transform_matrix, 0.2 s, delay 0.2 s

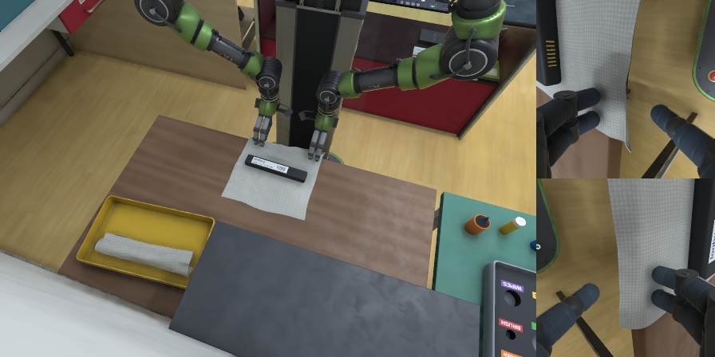R 150 -111 -5, 63 -3 -78, 78 -4 63, 46, tips 0 -32 145, 12 31 147, -12 30 146. L 157 80 -4, 63 -3 -77, -77 4 -63, 45, tips 0 31 146, 12 -30 146, -12 -30 146. Base. Camera 763 120 902, -45 -16 -88, -29 96 -2
right matrix: 0.046 0.775 0.630 0.150 0.999 -0.036 -0.029 -0.111 0.000 0.631 -0.776 -0.005; gripper: 0.046; thumb: 0.000 -0.032 0.145; index: 0.012 0.031 0.147; middle: -0.012 0.030 0.146
left matrix: -0.049 -0.773 0.632 0.157 -0.999 0.041 -0.027 0.080 -0.005 -0.633 -0.774 -0.004; gripper: 0.045; thumb: 0.000 0.031 0.146; index: 0.012 -0.030 0.146; middle: -0.012 -0.030 0.146
base: 0.000 0.000 0.000

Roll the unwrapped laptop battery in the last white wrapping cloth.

right matrix: 0.046 0.775 0.630 0.166 0.999 -0.036 -0.029 -0.112 0.001 0.631 -0.776 0.000; gripper: 0.041; thumb: 0.000 -0.029 0.145; index: 0.012 0.028 0.146; middle: -0.012 0.028 0.146
left matrix: -0.049 -0.779 0.626 0.173 -0.999 0.039 -0.029 0.079 -0.002 -0.626 -0.779 0.001; gripper: 0.043; thumb: 0.000 0.028 0.145; index: 0.012 -0.029 0.146; middle: -0.012 -0.029 0.146
